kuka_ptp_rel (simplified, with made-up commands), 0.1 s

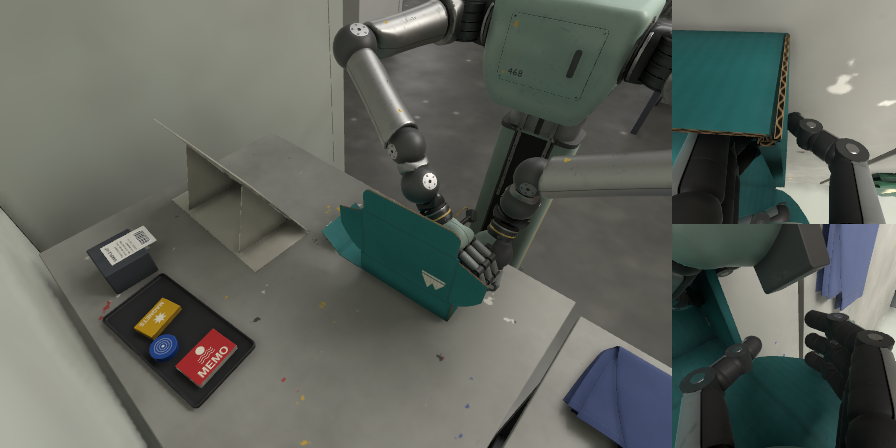R joints 92 21 -112 91 -24 10 78, 569 120 930, 8 71 -70, 2 71 71, 41, tips 0 -31 145, 23 28 147, 0 28 146, -23 28 147. L joints 91 28 -118 117 -58 -37 80, 506 100 832, 43 -6 -90, 6 100 -4, 4, tips 0 10 142, 23 -13 146, 0 -12 146, -23 -10 145. Torso joints 738. Base. Camera 1096 234 1583, -52 -48 -71, -66 75 -3

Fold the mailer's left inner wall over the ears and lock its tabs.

R: GRIP(40.6)
L: PTP_REL {A1 -0.05, A2 0.07, A3 -0.02, A4 -0.10, A5 0.14, A6 0.00, A7 -0.21}
L: GRIP(0.0)
L: SET_index({index_x 0.0, index_y 0.6, index_z -1.2})
L: SET_ring({ring_x 0.0, ring_y -0.9, ring_z 0.0})
